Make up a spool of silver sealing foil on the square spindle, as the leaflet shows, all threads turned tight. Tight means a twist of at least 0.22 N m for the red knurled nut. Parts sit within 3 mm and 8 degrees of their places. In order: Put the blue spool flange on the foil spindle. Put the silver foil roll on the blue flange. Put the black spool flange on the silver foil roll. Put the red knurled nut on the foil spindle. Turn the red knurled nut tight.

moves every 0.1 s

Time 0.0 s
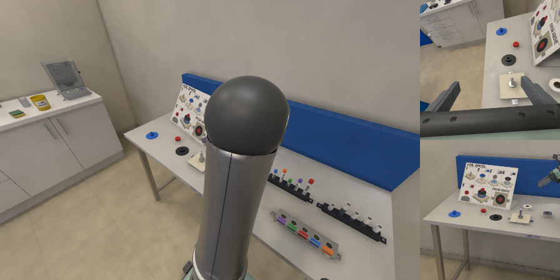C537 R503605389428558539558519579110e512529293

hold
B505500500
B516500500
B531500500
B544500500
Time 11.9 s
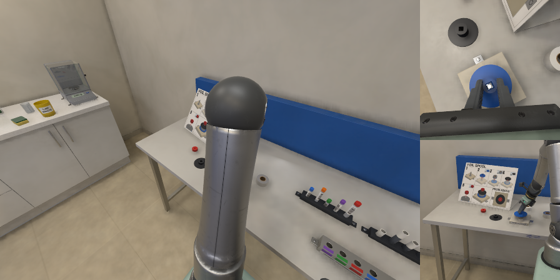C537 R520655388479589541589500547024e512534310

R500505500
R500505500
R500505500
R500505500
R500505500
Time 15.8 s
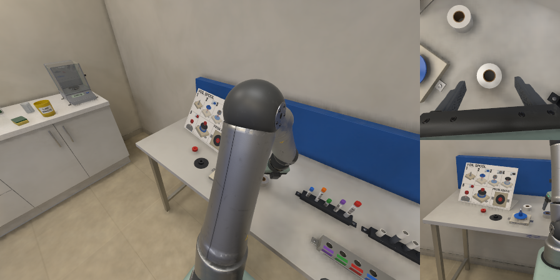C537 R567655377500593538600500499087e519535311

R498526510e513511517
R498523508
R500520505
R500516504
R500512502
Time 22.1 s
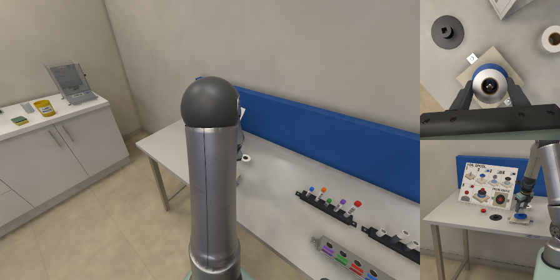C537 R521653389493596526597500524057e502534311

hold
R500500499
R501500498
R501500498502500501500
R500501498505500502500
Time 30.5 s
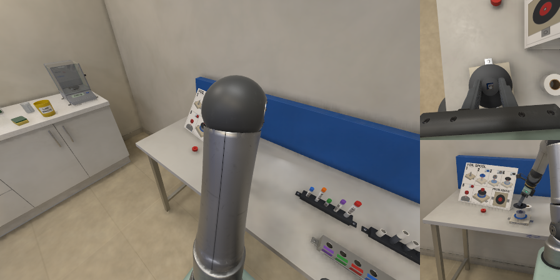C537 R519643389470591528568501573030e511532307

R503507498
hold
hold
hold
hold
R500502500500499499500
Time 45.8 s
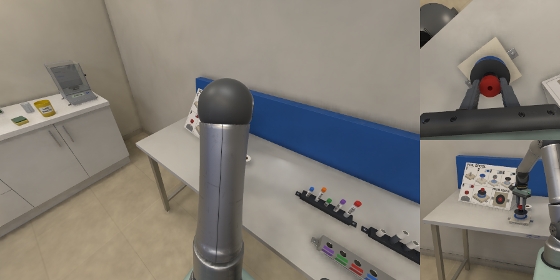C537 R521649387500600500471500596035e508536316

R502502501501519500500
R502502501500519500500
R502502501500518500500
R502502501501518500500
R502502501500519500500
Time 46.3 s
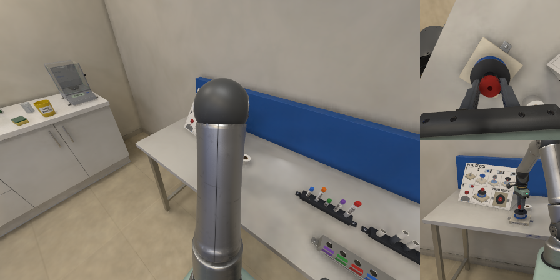C537 R521649387500600500502500600035e507536316

R502502501500519500500
R502502501500518499500
R502502501500518499500
R502502501500521500500
R502502501500534500500
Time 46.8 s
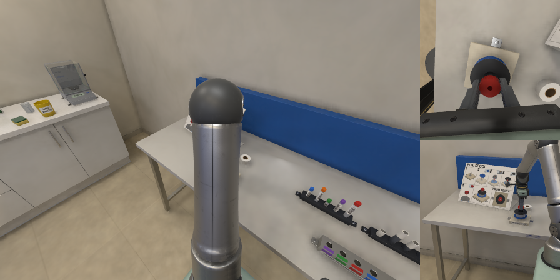C537 R521649388499600500544500590035e505536317

R502502500500548499500
R502502500500554499500
R502502500500551500500e493501502
R502502500500531500500
R502502500500511499500
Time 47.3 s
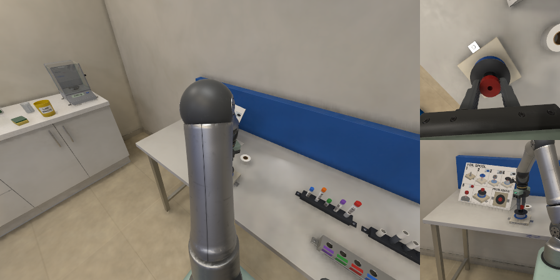C537 R521649388499600500594500535035e500537317

hold
hold
R500500500500500500500
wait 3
R501501500500477500512
R501502500500453500500
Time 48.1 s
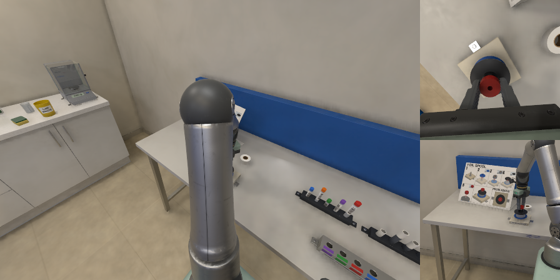C537 R521649388500600500589500546035e501537317

R502502500500446500500
R500500500500446500500
R500499500500446500500
R500500500500449500500
R500501500500462500500
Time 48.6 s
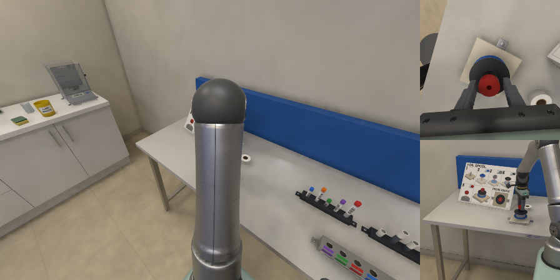C537 R521649387500600500506500600047e506536317

R500500500500475500500
R500500500500481500500
R500500500500483500500
R500500500500482500500
R500500500500480500500
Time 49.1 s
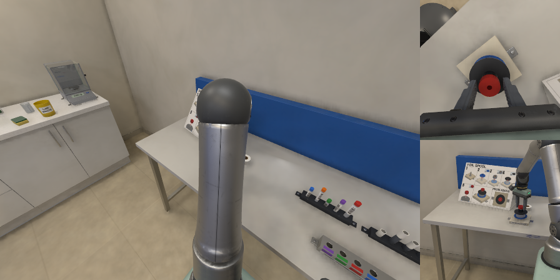C537 R521649387500600500465500594047e508536316

R500500500500467500500e510500499
R500500500500453500500
R501500500500448500500
R499500500500447500500
R500500500500446500500
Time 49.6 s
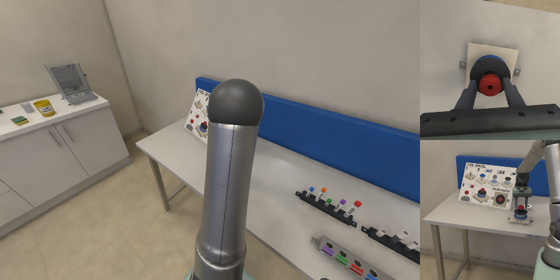C537 R521649387500600500407500536047e513536315

R500500500500446500500
R500501500500446500500
R500501500500446500500
R500500500500446500500
R500500500500446500500e514501498
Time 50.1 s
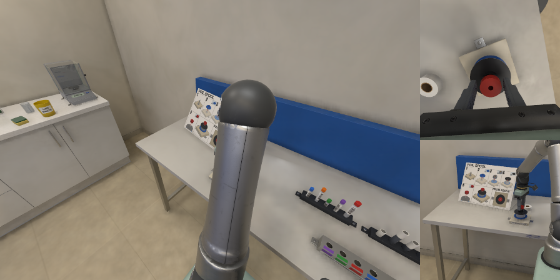C537 R521649387500600500423500436047e518536315

R500500500500446500500
R501500500500447500500
R500500500500447500500
R500500500500446500500
R500500500500446500500
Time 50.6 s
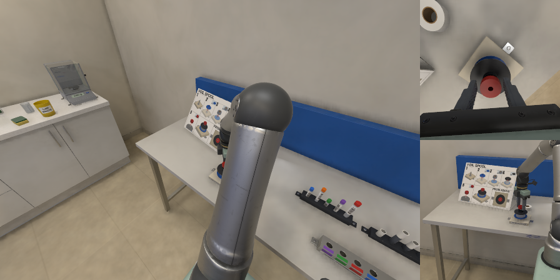C537 R521649388500600500517500401047e525537314

R500500500500446500500
R500500500500446500500e516504498
R500500500500451500460
R501500500500471500460
R500500500500496500462
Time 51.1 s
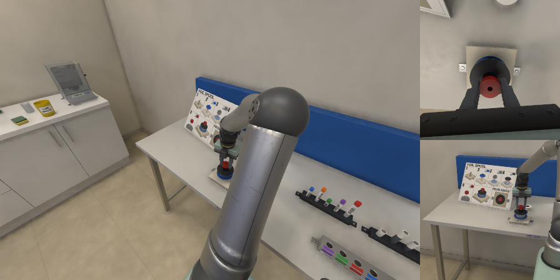C537 R521649388500600500586500448035e532539314

R500500500500523500500
R500500500500544500500
R500500500500553500500
R500500500500554500500
R500500500500553500500
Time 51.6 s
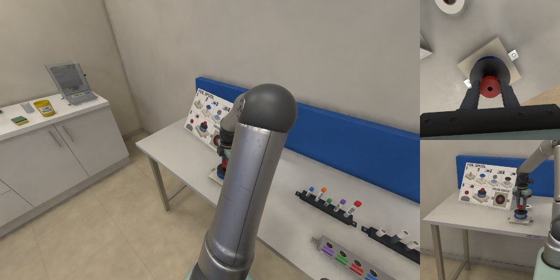C537 R521649387500600500527500404035e525538314

R500500501500553500500
R500500501500554500500
R500500501500554500500
R500500501500554500500e492499501
R500500502500554500500
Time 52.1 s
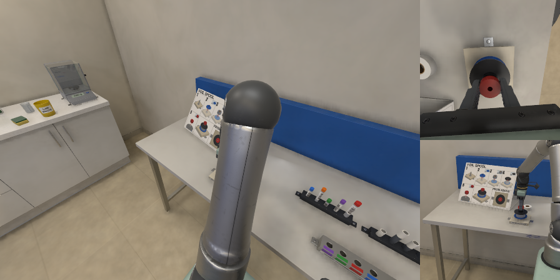C537 R521649387500600500438500421035e519536315

R500500502500553500500
R500500502500553500500
R500500502500554500500
R501500502500554500500
R501500502500554500500
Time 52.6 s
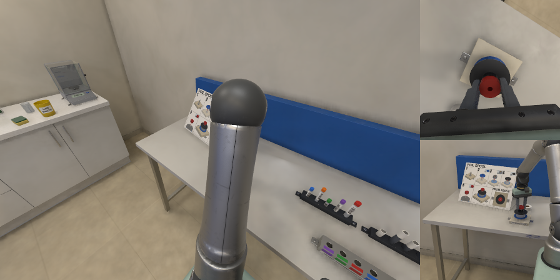C537 R521649387500600500403500524035e513536315

R501500502500554500500
R502500502500553500500e494500502
R502500502500551500500
R502500502500538500500
R502500502500524500500
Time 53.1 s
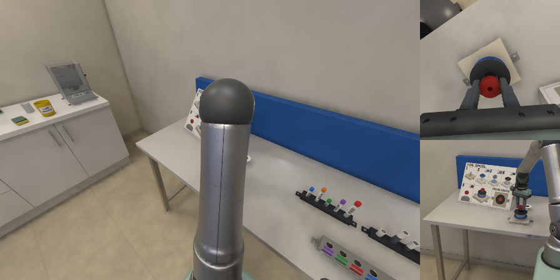C537 R521649387500600500461500592035e509536316

R502500502500519500500
R502500501500518500500
R502500501500518500500
R502500501500518500500
R502500501500518500500
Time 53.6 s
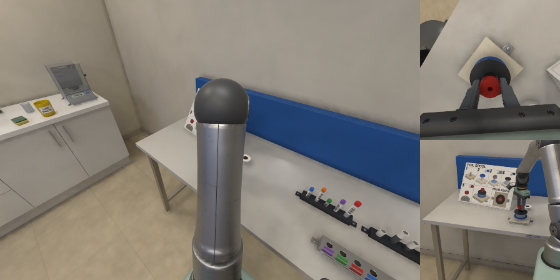C537 R521649387499600500493500600035e507536316

R502500501500517500500
R502500501500517500500
R502500501500518500500
R502500501500518500500
R502500501500520500500
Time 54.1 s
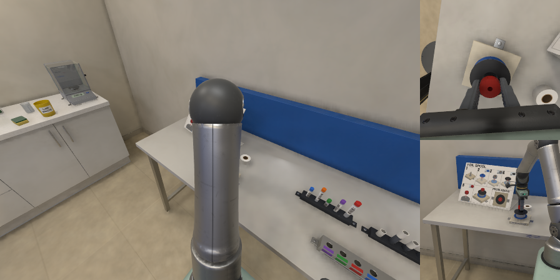C537 R521649387500600500531500595035e505536317

R502500500500533500500
R502500500500546500500e494501502
R502500500500552500500
R502500500500550500500
R502500500499531500500
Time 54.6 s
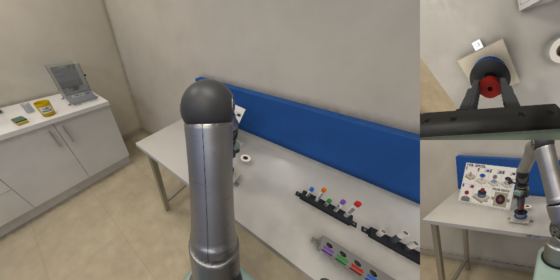C537 R521650388500600501591500541035e500537318

hold
R501500500500502500500
hold
hold
R501500500500476500513
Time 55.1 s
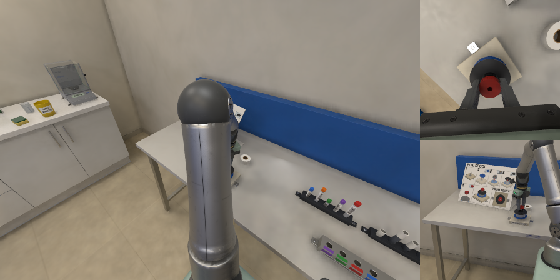C537 R521650388500600500595500532035e499537318

R501500500500452500500
R502500500500446500500
R500500500500446500500e514499498
R500500500500446500500
R500500500500446500500
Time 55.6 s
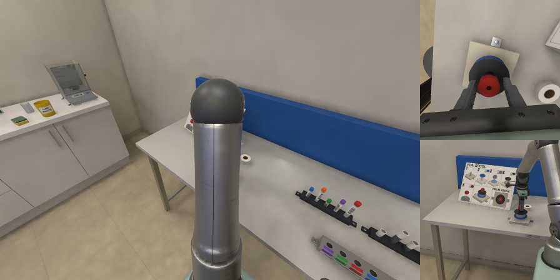C537 R521649388500600500525500597048e506536317

R500500500500446500500
R500500499500446500500
R500500499500446500500
R500500500500449500500
R500500500500462500500
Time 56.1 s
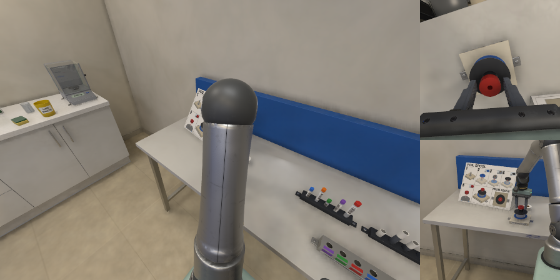C537 R521649387500600500430500571048e510536316

R500500500500475500500
R500500500500481500500
R500500500500483500500
R500500500500483500500
R500500500500480500500
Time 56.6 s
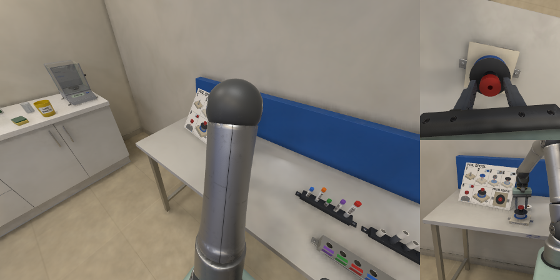C537 R521649387500600500409500541048e512536316

R500501500500467500500e509501499
R500501500500453500500
R501500500500447500500
R500499500500447500500
R500500500500447500500
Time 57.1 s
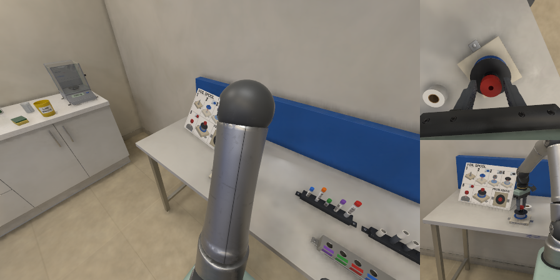C537 R521649387500600500411500454048e517536315

R500500500500446500500
R500500500500446500500e513501499
R500500500501446500500
R500500500501446500500
R500500500500446500500
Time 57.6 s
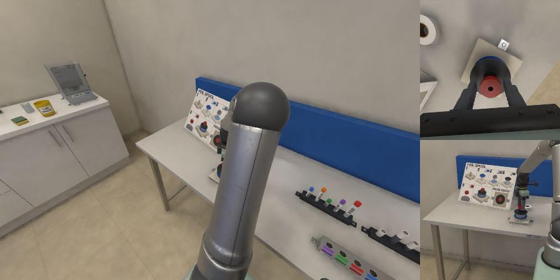C537 R521650387500600500485500401048e524537314

R500500500500447500500
R500500500500447500500
R500500500500446500500e516504499
R500500500500450500460
R500500500500470500460
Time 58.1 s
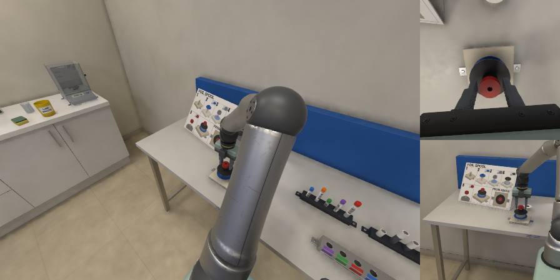C537 R521649387500600500578500437045e531539314

R500500499500496500466
R500500499500523500500
R500500499500544500500
R500500500500553500500
R500500500500554500500
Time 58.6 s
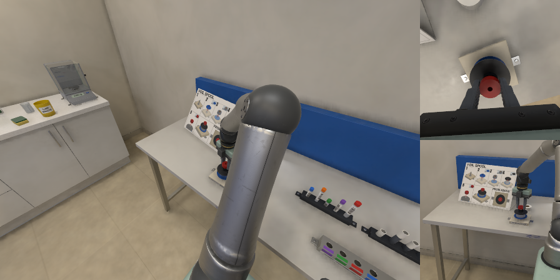C537 R521649387500600500557500418034e527538314

R500500500500555500500
R499500500500554500500e490498501
R499500501500553500500
R499500501500553500500
R499500501500554500500
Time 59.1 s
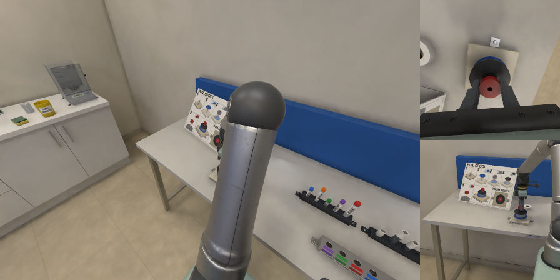C537 R521650387500600500448500415034e520537315

R500500502500554500500
R500500502500554500500
R500500502500554500500
R500500502500554500500
R501500503500554500500
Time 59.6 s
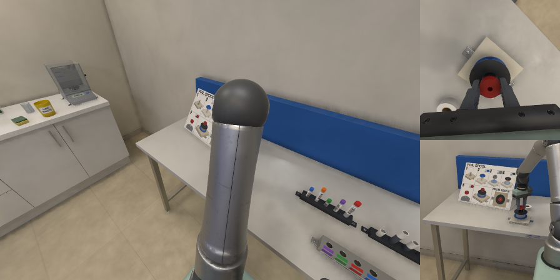C537 R521650387500600500400500503034e514536315

R501500503500554500500e494501502
R501500503500554500500
R502500503500553500500
R502500502500554500500
R502500502500554500500
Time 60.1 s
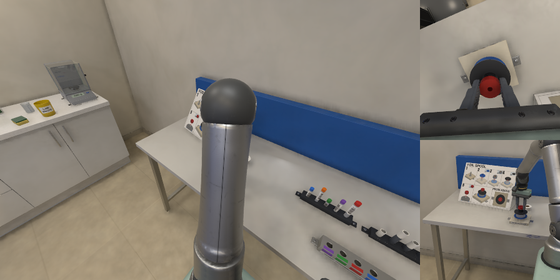C537 R521650387500600500452500588034e509536316

R502500502500551500500
R503500502500538500500
R503500501500525500500
R503500501500519500500
R503500501500518500500
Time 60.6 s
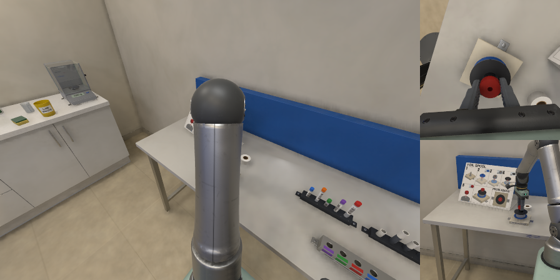C537 R521650387500600500517500599034e505536317

R503500501500518500500
R503500501500520500500
R503501500500533500500
R503501500500544500500e495500501
R502500500500537500500
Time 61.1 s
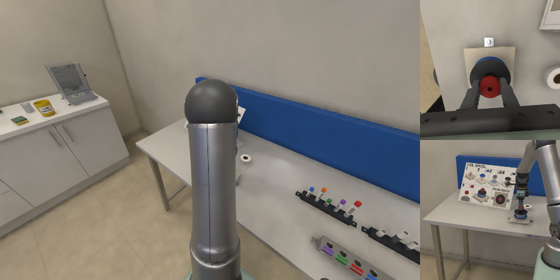C537 R521650387500600500567500574034e503537317

R502500500500525500500
R502500500500519500500
R502500500500518500500
R502500499500518500500
R502500499500516500500
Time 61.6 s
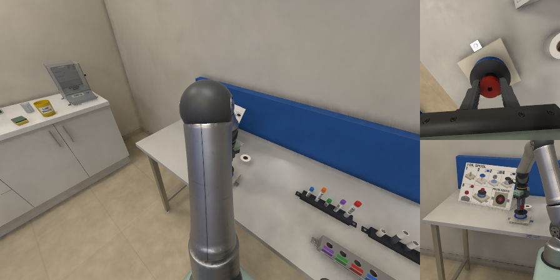C537 R521650388500600500591500541034e500537318

R502500499500509500500
R502500499500503500500
hold
hold
R500500500
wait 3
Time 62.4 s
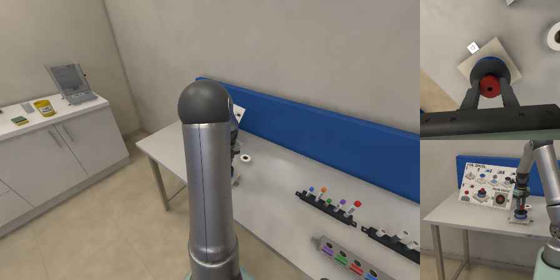C537 R521650388500600500595500533034e499537318

R501500499500476500513
R502500499500453500500
R502500500500447500500
R500500501500446500500
R500500500501446500500
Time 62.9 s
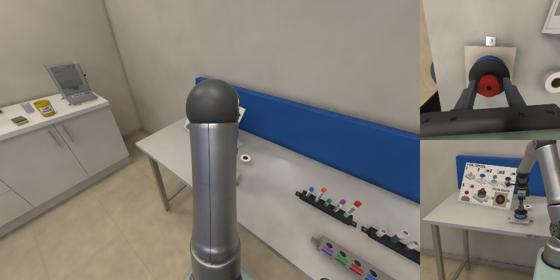C537 R521650388500600500545500590047e504537318

R500500500501446500500
R500500500500446500500
R500500500499446500500
R500500500500446500500e513500498
R500500500500447500500
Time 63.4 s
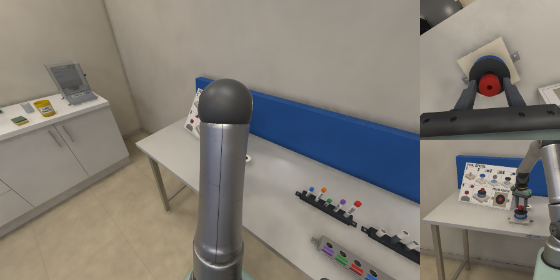C537 R521650388500600500445500583047e509536316

R500500499500447500500
R499500500500446500500
R500500500500446500500
R500500500500446500500
R500500500500446500500
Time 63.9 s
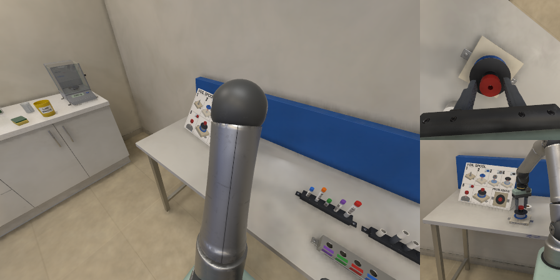C537 R521650387500600500400500494047e514536316

R500501500500446500500
R500501500500446500500e513501499
R500500500500447500500
R501499500500447500500
R500500500500446500500
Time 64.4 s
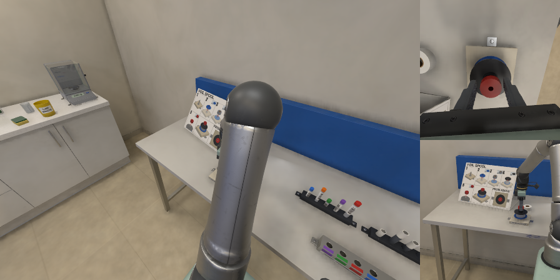C537 R521650387500600500455500411047e521537315

R500500500500446500500
R500500500500446500500
R500500500501446500500e515502498
R500500500500446500500
R500500500500447500500
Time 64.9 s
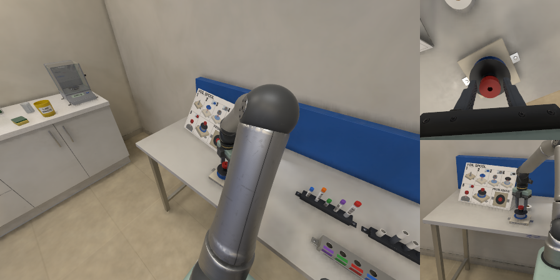C537 R521650387500600500547500412047e528538314

R499500500500451500460
R500500500500470500460
R501500500500495500465
R501500500500523500500
R501500500500545500500
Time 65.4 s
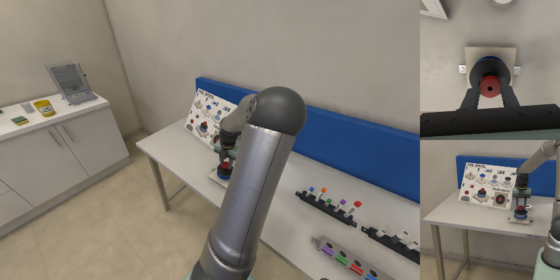C537 R521650387500600500579500438034e530539314

R500500500500554500500
R500500500500554500500
R500500501500554500500
R500500501500554500500
R500500501500554500500e492499501
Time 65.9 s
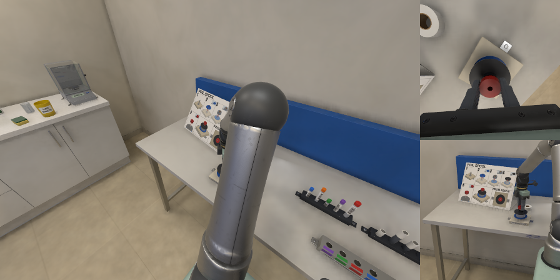C537 R521650387500600500486500401034e522537315

R500500501500553500500
R500500501500553500500
R500500501500554500500
R500500501500554500500
R501500502500554500500
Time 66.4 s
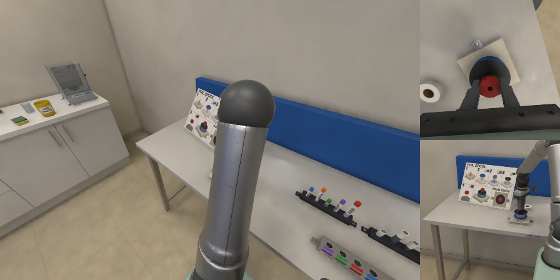C537 R521650387500600500408500462034e516536315

R501500502500554500500
R501500502500554500500
R501500502500554500500
R501500502500554500500
R501501502500553500500e494501502
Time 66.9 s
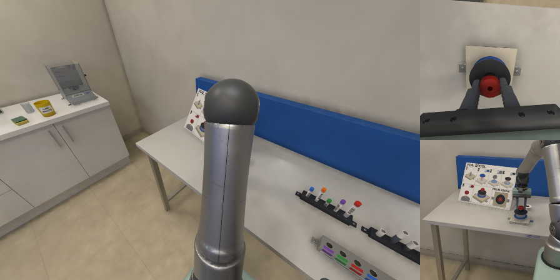C537 R521650387500600500415500552034e510536316

R501501502500553500500
R502501501500554500500
R502501501500554500500
R502501501500554500500
R502501501500551500500
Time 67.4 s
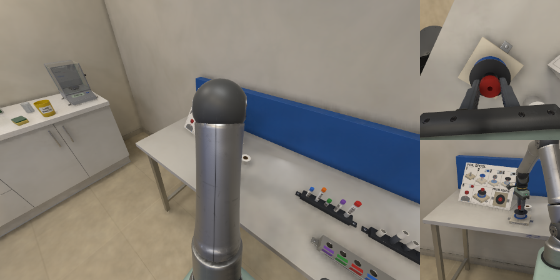C537 R521650387499600500513500599034e505536317

R502501501500538500500
R502500501500525499500
R502500501500519499500
R502500500500518500500
R502500500500518500500
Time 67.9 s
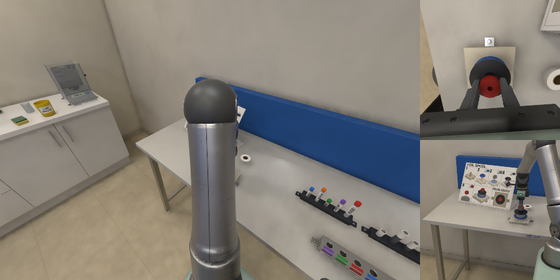C537 R521650387500600500561500579034e502537317

R502501500500520500500
R502501500499533500500e497501502
R502501500499543500500
R501501500500529500500
R501500500500510500500
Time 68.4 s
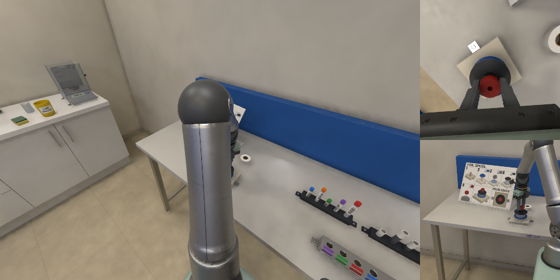C537 R521650387500600501593500536034e499537318

hold
hold
R501500500500476500513
R501500500500453500500
R501501500500446500500
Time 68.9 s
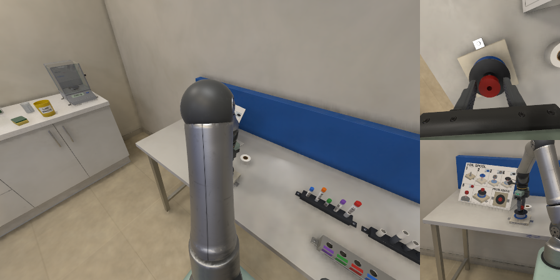C537 R521650387500600500577500563047e501537318

R500500500500446500500
R500500500500446500500
R500500500500446500500
R500500500500446500500
R500500500500446500500
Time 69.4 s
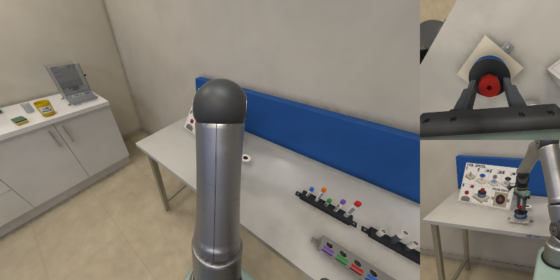C537 R521650387500600500483500599047e507536317

R500500500500447500500e513499498
R500500500500449500500
R501500500500462500500
R499500500500475500500
R500500500500481500500
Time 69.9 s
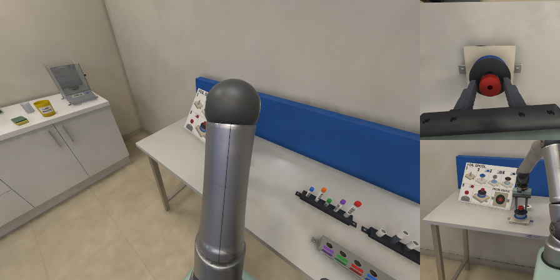C537 R521650388500600500417500555047e512536316

R500500500500483500500
R500500500500483500500
R500500500500480500500
R500500500500467500500
R500500500500453500500
